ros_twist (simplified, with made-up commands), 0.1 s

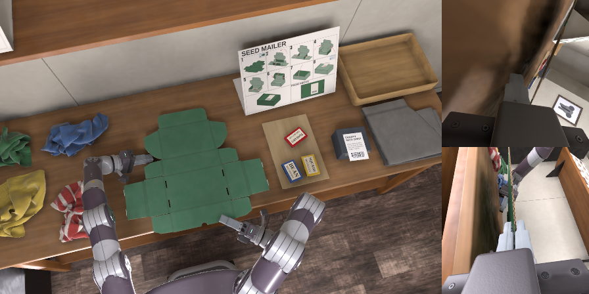R 320 -154 75, 61 79 8, -14 1 99, 7. L 639 77 29, 11 -89 -44, 23 -41 88, 0. Base. Camera 95 -93 1390, 36 -9 -93, -24 -97 0

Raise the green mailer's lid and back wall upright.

right_twist: {linear: {x: 0.009, y: -0.006, z: -0.130}, angular: {x: 0.00, y: 0.00, z: 0.00}}
right_gripper: {position: 0.000}
left_twist: {linear: {x: 0.003, y: -0.051, z: 0.005}, angular: {x: -0.15, y: -0.01, z: -0.07}}
left_gripper: {position: 0.000}
cmd_vel: {linear: {x: 0.000, y: 0.000}, angular: {z: 0.00}}
